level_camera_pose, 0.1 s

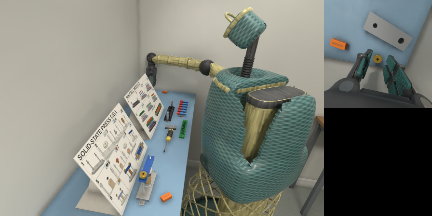R -74 666 1701, -1 100 0, -96 -1 28, 41. Base. Camera 737, 2 47 88, 100 -3 0
R481666675499600500404499528041 B500500500

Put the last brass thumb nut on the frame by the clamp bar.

R481670675
